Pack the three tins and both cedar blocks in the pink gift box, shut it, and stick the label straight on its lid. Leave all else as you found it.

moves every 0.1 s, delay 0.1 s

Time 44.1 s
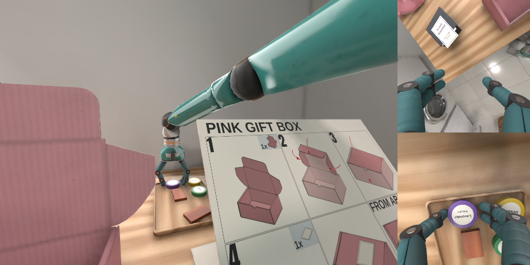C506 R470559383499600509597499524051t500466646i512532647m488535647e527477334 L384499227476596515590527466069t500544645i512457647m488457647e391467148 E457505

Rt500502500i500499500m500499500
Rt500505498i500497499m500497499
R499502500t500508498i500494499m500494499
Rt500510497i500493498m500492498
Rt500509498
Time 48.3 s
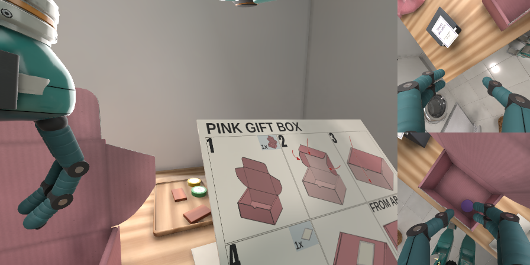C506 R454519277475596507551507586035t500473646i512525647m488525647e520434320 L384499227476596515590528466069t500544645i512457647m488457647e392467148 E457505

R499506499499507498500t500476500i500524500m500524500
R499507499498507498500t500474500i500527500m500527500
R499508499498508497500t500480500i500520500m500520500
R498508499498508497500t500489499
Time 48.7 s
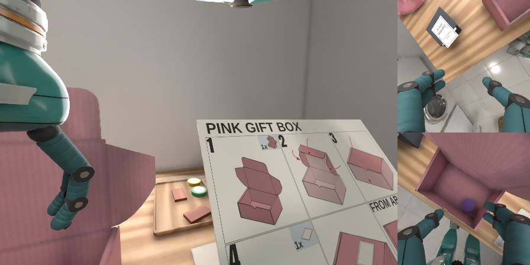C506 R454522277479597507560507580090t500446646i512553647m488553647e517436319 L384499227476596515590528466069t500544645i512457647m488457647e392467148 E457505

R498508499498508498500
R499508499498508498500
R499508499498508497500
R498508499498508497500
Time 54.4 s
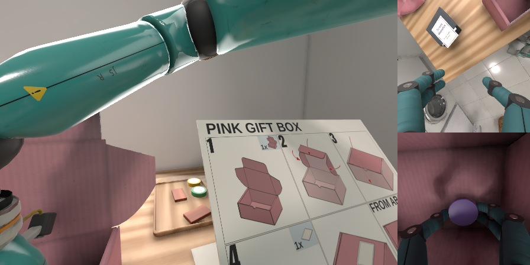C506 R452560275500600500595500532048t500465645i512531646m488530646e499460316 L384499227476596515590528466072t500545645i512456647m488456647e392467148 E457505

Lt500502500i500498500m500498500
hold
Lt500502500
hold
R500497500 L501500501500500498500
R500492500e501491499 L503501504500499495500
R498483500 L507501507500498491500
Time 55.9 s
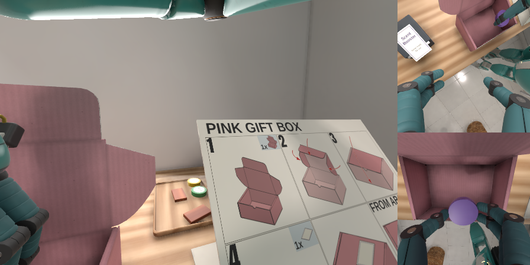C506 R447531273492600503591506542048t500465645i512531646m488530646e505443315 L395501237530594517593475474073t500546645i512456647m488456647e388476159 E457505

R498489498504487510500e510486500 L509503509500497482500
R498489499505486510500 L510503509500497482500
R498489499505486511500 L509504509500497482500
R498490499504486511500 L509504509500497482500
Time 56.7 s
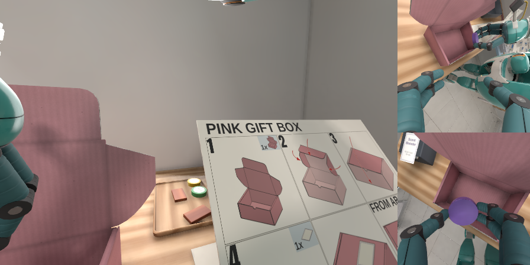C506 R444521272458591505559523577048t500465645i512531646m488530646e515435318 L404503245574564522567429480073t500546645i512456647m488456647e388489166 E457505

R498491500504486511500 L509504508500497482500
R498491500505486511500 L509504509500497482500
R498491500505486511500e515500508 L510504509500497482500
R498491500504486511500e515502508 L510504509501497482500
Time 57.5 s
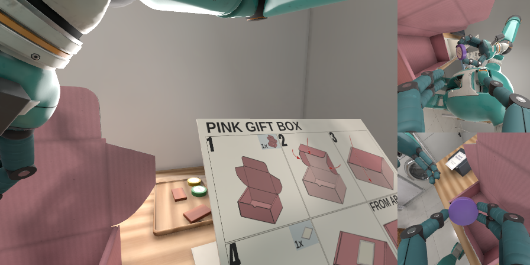C506 R442512272431572492512522597048t500465645i512531646m488530646e529438326 L413505253594515530520404483073t500546645i512456647m488456647e392507170 E457505

R498491500504486511500 L511505510501497482500
R497490501505486511500e516507507 L512505509501497482500e510520501
R497490500505486511500e516506506 L513504509500497482500e512521501
R497490500504485511500e516508506 L513504510500497482500e514524502
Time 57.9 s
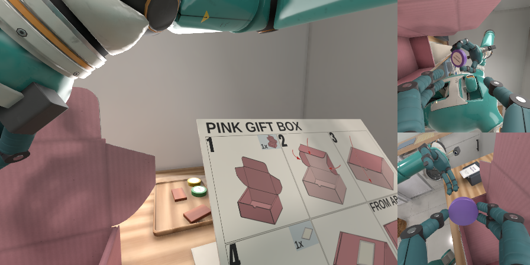C506 R440508271423561480487515598048t500465645i512531646m488530646e536442329 L418506258593488534494402482073t500546645i512456647m488456647e397517171 E457505

R497491501504485511500e516514509 L514505511500497481500e515526502
R497490501504486511500e515517509 L514504511500497482500
R497489500504487511500e513515507 L513503510500497483500
R498491500504489509500e510511505 L511502508501498486500
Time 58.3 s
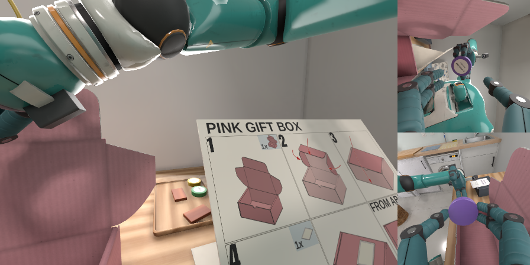C506 R439503271420549467464505593048t500465645i512531646m488530646e542448333 L423508263585463538468407481073t500546645i512456647m488456647e404527172 E457505

R498494501502492506500e507507503 L509502506501498490500
R499496500501496504500 L505502504500499494500
R499497500 L502500502
hold
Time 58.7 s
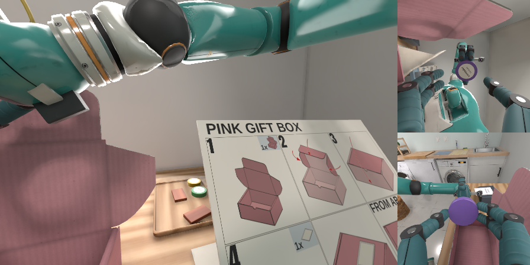C506 R438501271419545462457500590048t500465645i512531646m488530646e544450334 L426508265580454538459411480073t500546645i512456647m488456647e407532173 E457505

hold
hold
L504495502
L509490505
L511488506
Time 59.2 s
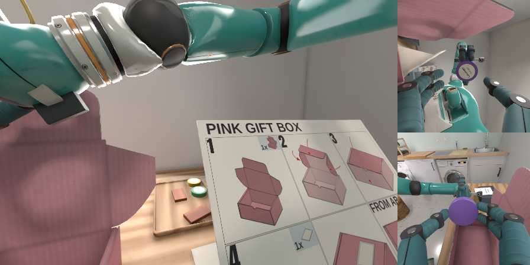C506 R438501271419545462457500590048t500465645i512531646m488530646e544450334 L427507265581455538459411480073t500546645i512456647m488456647e407532173 E457505

L512488506
L511490506
L510493505
L509494504
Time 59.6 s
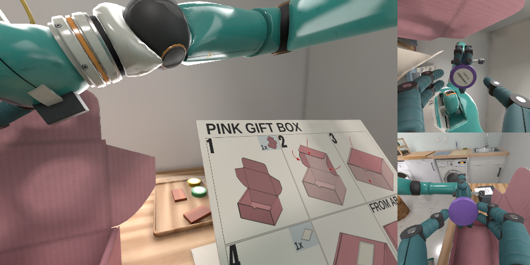C506 R438501271419545462457500590048t500465645i512531646m488530646e544450334 L432502268581455538459411481073t500546645i512456647m488456647e407532174 E457505

L508495503
R500500500500499500500 L505497502
hold
hold
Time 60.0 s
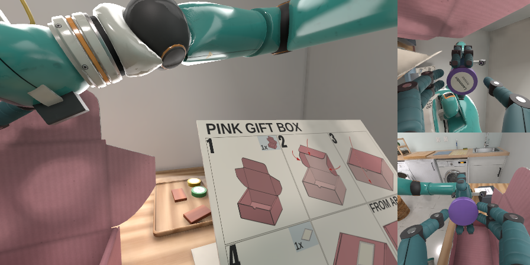C506 R438501271420545461456500590048t500465645i512531646m488530646e544450334 L435501269581455538459411481073t500546645i512456647m488456647e408532174 E457505

hold
L500501501t500491500i500508500m500508500
Lt500488500i500512500m500512500
L500501500t500488500i500512500m500512500
L500501500t500488500i500512500m500512500
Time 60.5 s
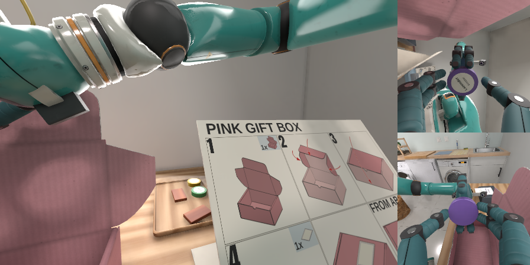C506 R438501271420545461456500590048t500465645i512531646m488530646e544450334 L435501269581455538459411481056t500537645i512464647m488464647e408532175 E457505

Lt500498500i500501500m500502500
Lt500496499i500502499m500503499
Lt500493498i500504499m500505499
Lt500492498i500505499m500506499
Lt500490498i500507499m500508499
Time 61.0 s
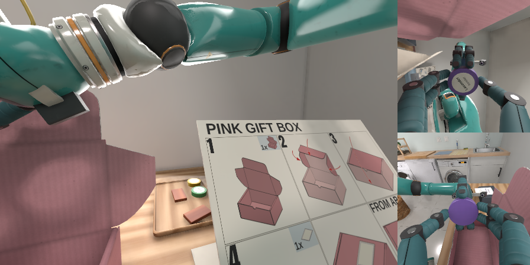C506 R438501271420545461456500590048t500465645i512531646m488530646e544450334 L435501269581455538459411481048t500533645i512468647m488467647e408532175 E457505

hold
Rt500506499i500494499m500494499
Rt500502500i500498500m500498500
Rt500499500i500501500m500501500
Rt500498500i500502500m500502500
Rt500497500i500503500m500503500
Rt500496500i500504500m500504500
Rt500492500i500510500m500511500
Rt500494500
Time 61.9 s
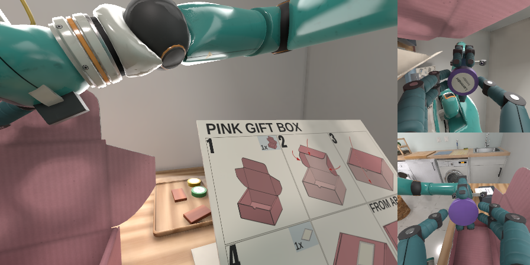C506 R438501271420545461456500590060t500459645i512537647m488536647e544450334 L435501269581455538459411481048t500533645i512468647m488467647e408532175 E457505

Rm500507500
hold
hold
hold
R508496503
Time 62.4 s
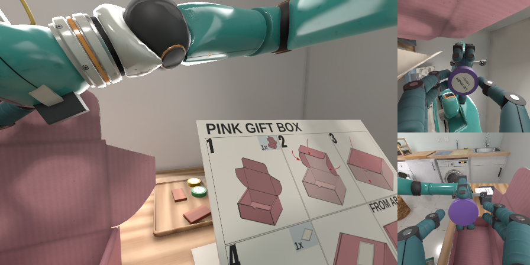C506 R438501271420545461456500590069t500456645i512543646m488543647e544450334 L435501269581455538459411481048t500533645i512468647m488467647e408532175 E457505

R516491507e522492499 L499500499
R521487510500501499500 L494503497
R523487511499502499500 L488508494
R519490510498504497500 L487509494498498502500
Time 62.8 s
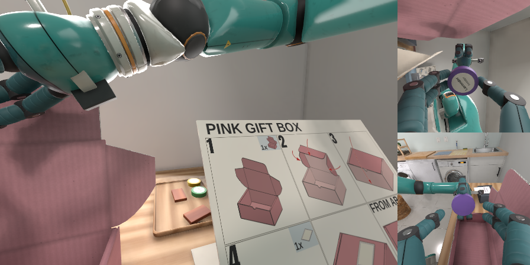C506 R447496275419546462458501591070t500456645i512543646m488543647e555444332 L432503268581455538459411481048t500533645i512468647m488467647e407532174 E457505

R514495508498507495500 L492508497495497505500
R512496507497510493500 L496507499493497508500
R512497508496513491500 L499508500491496510500
R512497509496514491500 L501507501489494511500
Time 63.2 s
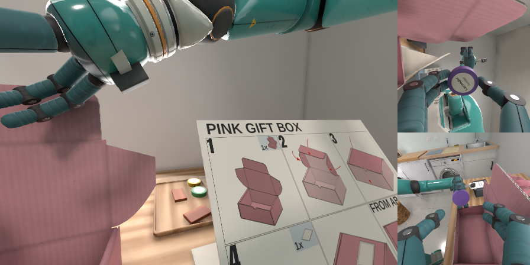C506 R453494279419552472472509596070t500456645i512543646m488543647e562438329 L430506268583468547470405488048t500533645i512468647m488467647e404528168 E457505

R513497509496515490500 L501508501488494512500
R512497509496515490500 L501508501487494512500e485475483
R512497509496514490500e506486491 L500507501487494513500e484472484
R512497509495514490500e505482489 L500507501488494513500e486472486
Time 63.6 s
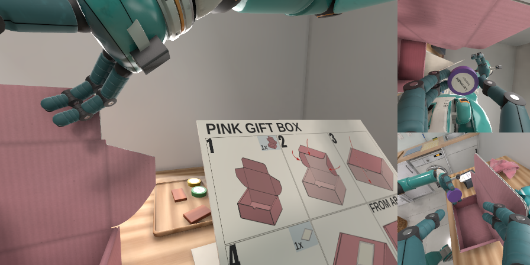C506 R458493284423562486496517598070t500456645i512543646m488543647e566433326 L430510268581494558488401506048t500533645i512468647m488467647e398517161 E457505

R511497508496515491500e503481488 L501506501488494513500
R511497508496515490500 L501506501488494513500
R511497508496514490500 L501507501488494512500
R511496509496514490500 L501506501488494512500
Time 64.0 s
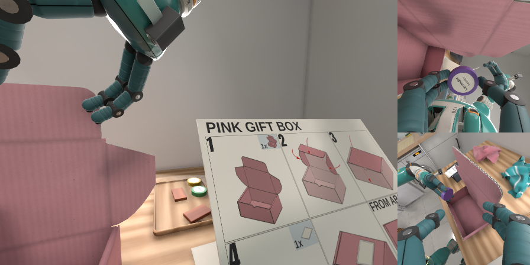C506 R464492288431573498521522595070t500456645i512543646m488543647e568426321 L431514269574520564506403524048t500533645i512468647m488467647e393504157 E457505

R511497509495515490500 L501506502488494513500
R511497509495515490500 L501506502488494513500
R511497509496514491500 L502506502487494513500
R511497510496515491500e498490493 L502506502487494513500
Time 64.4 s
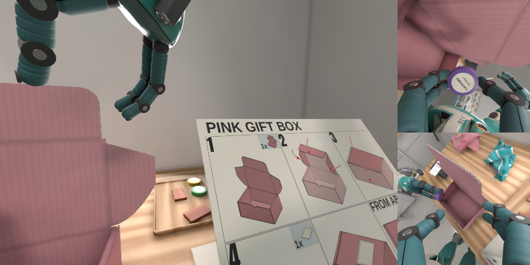C506 R469490292443582507545524586070t500456645i512543646m488543647e568423319 L431518270562545564520412543048t500533645i512468647m488467647e389489158 E457505

R511497510496515490500 L501506502488494513500
R511497509496514490500 L501506502488494512500
R511499509495514490500 L502508502487494512500
R511497510496515490500 L502506503487494513500
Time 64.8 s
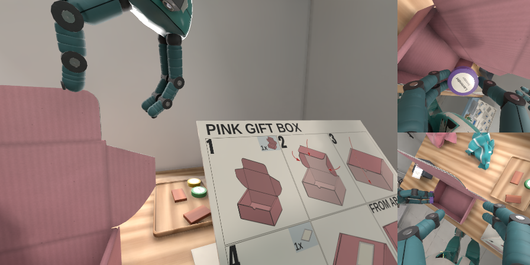C506 R475490297458590512567521571070t500456645i512543646m488543647e567421317 L432522271545567559531427561048t500533645i512468647m488467647e387478165 E457505

R511496511496515490500 L502506503488494513500
R512497510496514491500 L502507502488494513500
R511498509496512492500e496504503 L502507503488493513500
R508498507497509494500 L502507504488493513500e501487534
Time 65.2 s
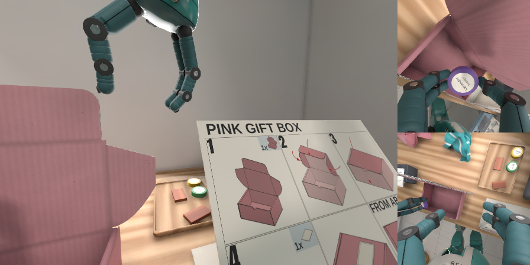C506 R480489301474595514583515555070t500456645i512543646m488543647e565420317 L432525272525584548537446576048t500533645i512468647m488467647e387472176 E457505

R505499505498506496500 L502508504487494512500
R503498502500503498500 L502507503487494513500
R501499501500501499500 L503508503488494513500
L503509503489494512500
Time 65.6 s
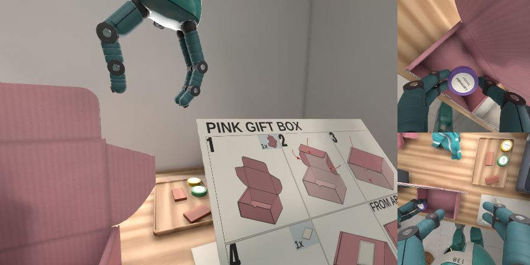C506 R482488302478597514586512549070t500456645i512543646m488543647e565420317 L433529273504595531537469588048t500533645i512468647m488467647e389467193 E457505

L503509503489495511500
L502506503492496508500
L501504502495497505500
L500502500497499503500
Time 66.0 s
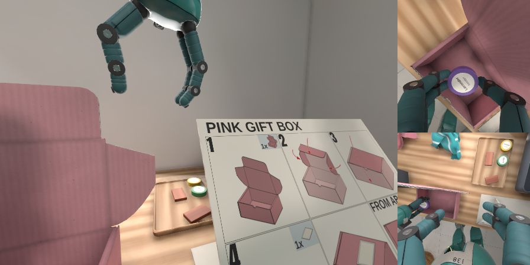C506 R481488303478597514586512549070t500456645i512543646m488543647e565420317 L433532274491598519534485593048t500533645i512468647m488467647e392466205 E457505

hold
L501500500500500500500
hold
L500501500
L498508502498500500500
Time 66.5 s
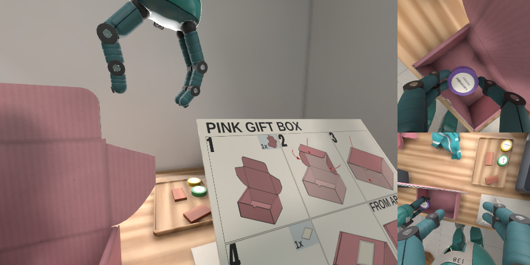C506 R481488303478597514586512549070t500456645i512543646m488543647e565420317 L433532274490598518534486593048t500533645i512468647m488467647e393466206 E457505

L497517504496500499500
L496524505495500499500
L494528506494500500500
L494530506493500500500
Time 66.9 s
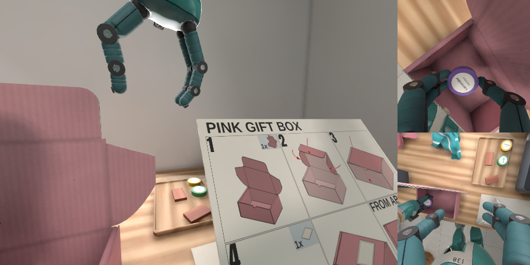C506 R481488303478597514586512549070t500456645i512543646m488543647e565420317 L431542276491599510534493594048t500533645i512468647m488467647e394471210 E457505

L495529506494499499500
L495527505496499499500
L495524503497500500500e504510506
L497520502
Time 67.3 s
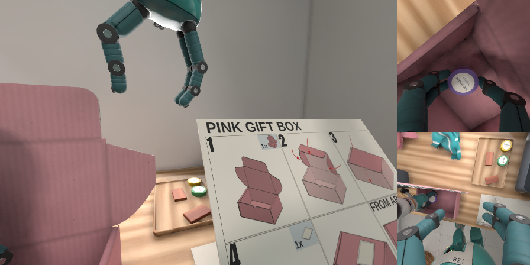C506 R481488303478597514586512549070t500456645i512543646m488543647e565420317 L429554278492600503533500594048t500533645i512468647m488467647e396478214 E457505

L498515502
R500501500 L499512500
L499508500
L500505500
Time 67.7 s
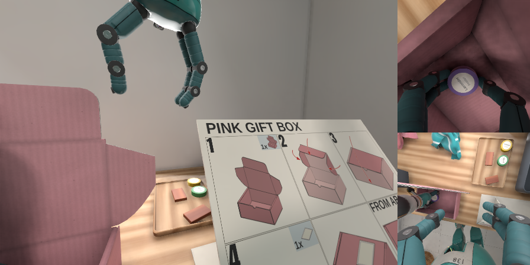C506 R481488302478597514586512549070t500456645i512543646m488543647e565420317 L428559278492600502533500594048t500533645i512468647m488467646e397481215 E457505

hold
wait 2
L500502500t500493499i500505499m500506499
L500500500t500498500i500502500m500502500
Lt500501500i500499500m500499500
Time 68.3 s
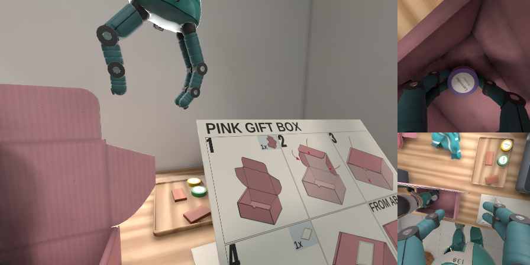C506 R481488303478597514586512549070t500456645i512543646m488543647e565420317 L428559278492600502533501594048t500533645i512468647m488467646e397481215 E457505

Lt500502500i500498500m500498500
Lt500503500i500497500m500496500
Lt500504500i500495500m500495500
Lt500508500i500492500m500490501
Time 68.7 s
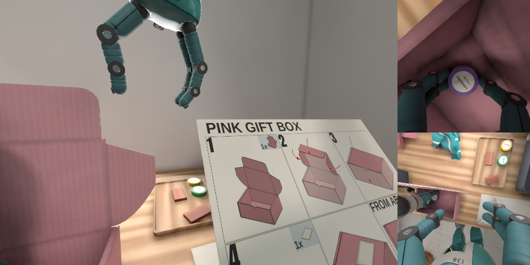C506 R481488302478597514586512549070t500456645i512543646m488543647e565420317 L428559278492600502533500594053t500536645i512466647m488465646e397481215 E457505

Lm500489501
R499499504 Lm500490501
R498497512501501500500 Lm500492500
R498499523502501500500 L499497500
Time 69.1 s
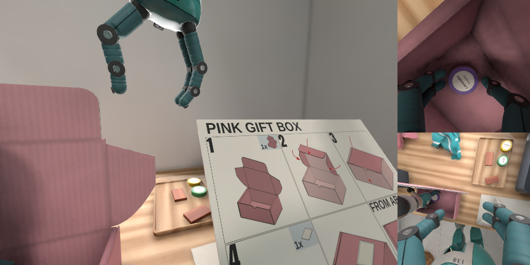C506 R481488304478597514586512549070t500456645i512543646m488543647e565420317 L428559278492600502533500594068t500543645i512459647m488456647e397481215 E457505

R500507535502501500500 L499488500
R505517543502502499500 L501475499502500500500m500503500
R509526545503502499500 L505465497504500500500m500505500
R510531543504501499500e508514508 L508458493507501501500m500505500
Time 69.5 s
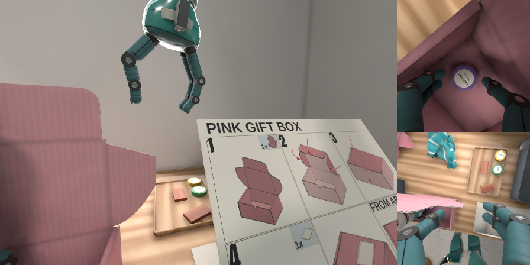C506 R482492320480596517588510547070t500456645i512543646m488543647e568427321 L428551278492600505533498594069t500543645i512458647m488454647e395475212 E457505

R511533541503501499500 L511454488509501501500
R511533541503501499500 L510454485509503501500
R511535542503501499500 L505463481507508502500
R510535542503501499500 L497471478504512503500
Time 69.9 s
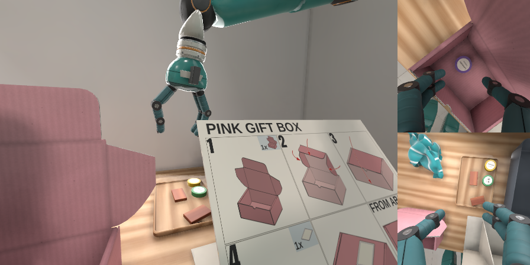C506 R486507339482596522588506547070t500456645i512543646m488543647e570434325 L433532272490598518537487592068t500543645i512458647m488457647e392465203 E457505

R509534541502501499500 L489475475502516504500
R508535541502501499500e492512508 L482478474500518505500
R506535541501501498500 L474484476498518506500
R505535541501501498500 L465490478497517507500e496490460
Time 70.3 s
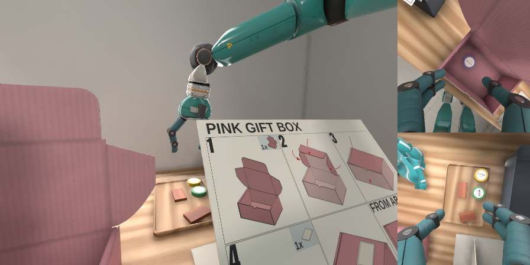C506 R490522357484596524589503546070t500456645i512543646m488543647e566440329 L427521261488596523559488580068t500543645i512458647m488457647e389458186 E457505

R504536542500501498500 L457495480496517507500e498492460
R503536541 L454498481495517507500
R502534538500501499500 L454499480495517507500
R502529533500501498500 L458495478495517508500
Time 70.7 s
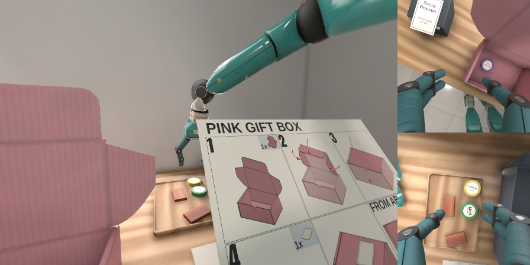C506 R491538376487596523589501545070t500456645i512543646m488543647e558449334 L408519252484596522579499562068t500543645i512458647m488457647e389456169 E457505

R501521525499501499500 L463491474494517508500
R500513515 L469487471494517506500
R500506506 L475483469494516505500
R500501501501500500500 L481483471494514505500
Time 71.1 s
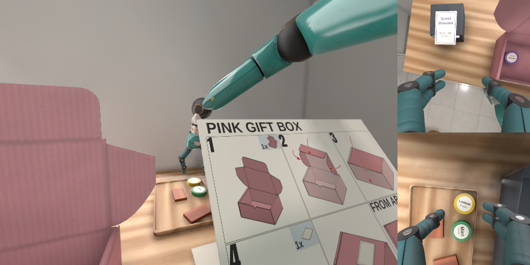C506 R492547385489597522590501544070t500456645i512543646m488543647e554455336 L393514240479596519591512539068t500543645i512458647m488457647e392454154 E457505

L488486478495510504500
L493491486497506502500
L497496495499503501500
hold
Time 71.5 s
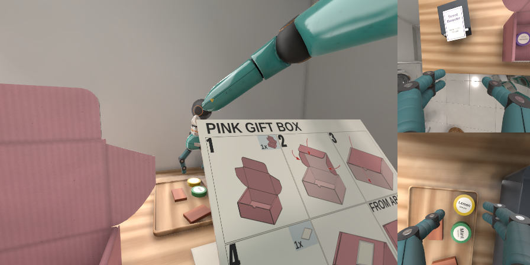C506 R492547385489597523590500544070t500456645i512543646m488543647e554455336 L388509231477596517595518526068t500543645i512458647m488457647e395452148 E457505

R500500500
hold
R500501501499500499500t500502500i500499500m500499500
R499503502497500498500t500506500i500495500m500496500
